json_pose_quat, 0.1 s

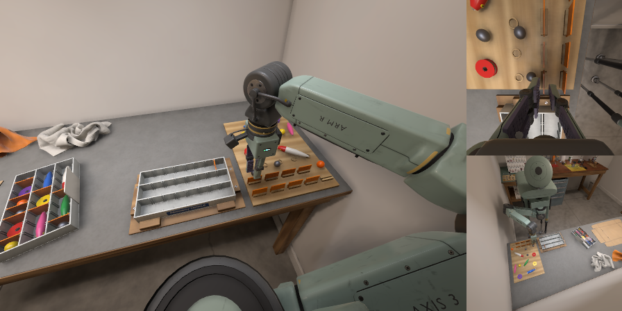R 527 -158 872, 0 0 -100, -100 0 0, 16. Base. Head -14 46. Camera 234 -20 1261, 67 -17 -72, -24 -97 0
{"arm": {"position": [0.527, -0.158, 0.872], "rotation": [0.001, -0.709, 0.705, 0.000], "gripper": 0.016}, "base": [0.000, 0.000, 0.000], "head": [-0.245, 0.803]}

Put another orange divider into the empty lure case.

{"arm": {"position": [0.527, -0.158, 0.867], "rotation": [-0.002, -0.709, 0.706, 0.000]}, "head": [-0.244, 0.803]}
